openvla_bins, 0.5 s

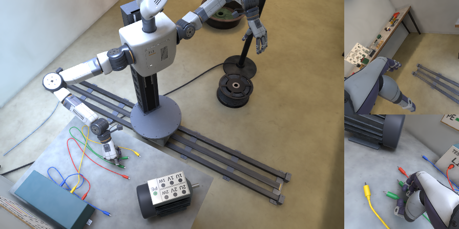R -285 239 1344, 31 47 82, 10 85 -52, 11, tips 17 29 107, 18 65 107, 6 43 74, -10 40 66, -21 39 60. L 421 -369 1288, 1 53 85, -55 -71 44, 96, tips 15 12 123, 21 -106 124, 4 -106 125, -13 -107 122, -28 -104 102. Base. Camera 1289, -1 -53 -85

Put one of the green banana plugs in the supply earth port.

142 137 145 128 127 127 29 128 128 128 128 128 128 128 128 128 128 128 128 128 128 128 128 128 128 128 128 128 255 128 128 128 128 128 128 128 128 128 128 128 128 128 128 128 128 128 128
